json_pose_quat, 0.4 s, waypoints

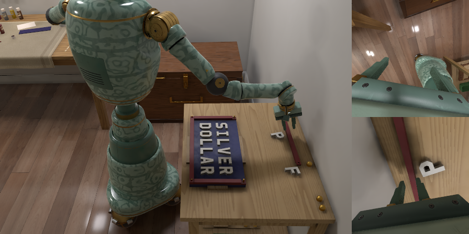R 234 -765 45, 13 -22 -97, -48 84 -25, 29. L 349 383 73, 0 0 -100, 0 -100 0, 110. Base. Camera -925 -943 1055, 62 43 -65, 53 -84 -5
{"right": {"position": [0.234, -0.765, 0.045], "rotation": [0.035, -0.257, 0.958, -0.122], "gripper": 0.029}, "left": {"position": [0.349, 0.383, 0.073], "rotation": [0.000, -1.000, 0.000, 0.000], "gripper": 0.110}, "base": [0.000, 0.000, 0.000]}

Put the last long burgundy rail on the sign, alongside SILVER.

{"right": {"position": [0.235, -0.765, 0.016], "rotation": [0.036, -0.257, 0.958, -0.123]}}
